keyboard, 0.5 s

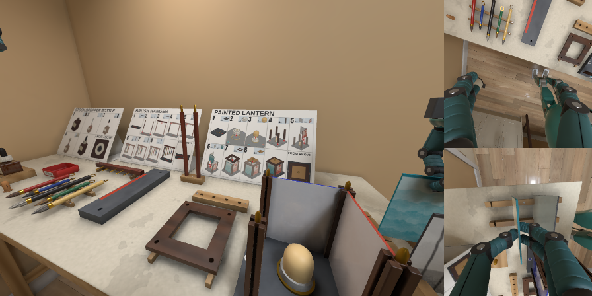R 365 124 216, -2 100 -6, -33 -6 -94, 0, tips 0 -6 145, 12 7 147, -12 7 146. L -394 -86 246, 0 100 -1, 100 0 -7, 126, tips 0 75 145, 12 -74 147, -12 -74 147. Base. Camera 291, 0 29 96, 100 0 0

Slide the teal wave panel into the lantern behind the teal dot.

R> a46 r88 s16 e1
